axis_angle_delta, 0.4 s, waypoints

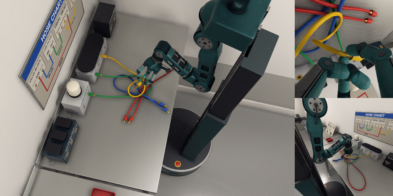R 312 93 124, 22 62 -75, -3 78 63, 20, tips 0 30 106, 11 7 150, -10 6 149. Base. Camera 5 755 1440, 16 -40 -90, -88 -47 5

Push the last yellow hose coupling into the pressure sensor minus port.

position: 5.3 -14.3 0.3; rotation: -0.04 -0.05 -1.00 28.7; gripper: 0.5; thumb: 0.0 0.0 0.0; index: -1.2 -0.7 -0.7; middle: 1.7 -1.0 -1.2
